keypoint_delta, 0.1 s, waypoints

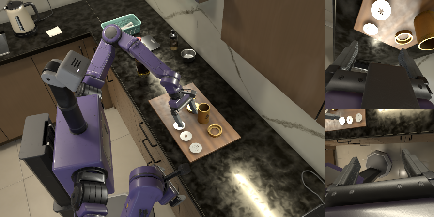R -31 811 417, 24 87 44, 58 23 -78, 94. L 48 1034 867, 34 90 -29, 66 -1 75, 94. Base. Camera 1193, -5 74 67, 100 7 0

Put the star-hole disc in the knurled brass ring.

R501500500 L495572479473507555540505515 B500500500
